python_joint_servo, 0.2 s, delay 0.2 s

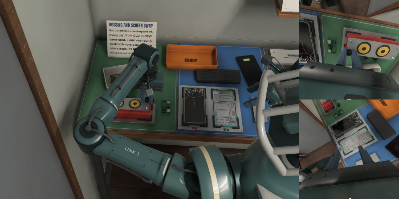R joints 123 44 -101 134 -84 52 35, 349 -29 136, 30 51 -81, 86 -51 -1, 57. L joints 95 59 -84 102 95 -100 -154, 454 294 69, 0 0 -100, 30 95 0, 16. Torso joints 285. Base. Camera -308 417 1010, 62 -11 -77, -17 -98 0
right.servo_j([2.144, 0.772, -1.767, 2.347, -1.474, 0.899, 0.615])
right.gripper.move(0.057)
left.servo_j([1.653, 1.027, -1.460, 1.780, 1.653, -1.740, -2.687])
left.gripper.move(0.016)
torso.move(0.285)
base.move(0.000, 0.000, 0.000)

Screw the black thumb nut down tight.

right.servo_j([2.144, 0.772, -1.767, 2.346, -1.474, 0.900, 0.615])
left.servo_j([1.648, 1.031, -1.453, 1.783, 1.645, -1.736, -2.505])
left.gripper.move(0.031)
